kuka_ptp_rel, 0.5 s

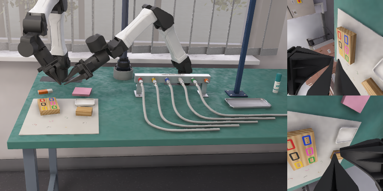R joints -8 5 108 63 55 -36, 342 -264 93, 14 56 -82, -52 74 42, 0. L joints 61 33 96 -12 95 66, 328 -241 89, 50 -74 -45, 15 58 -80, 8. Camera 1618 -42 597, -91 9 -40, 7 100 6

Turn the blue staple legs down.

R: PTP_REL {A1 0.09, A2 -1.35, A3 0.24, A4 -0.08, A5 0.00, A6 0.80}
L: PTP_REL {A1 0.00, A2 0.00, A3 -0.01, A4 -0.60, A5 0.25, A6 0.99}
L: GRIP(8.1)
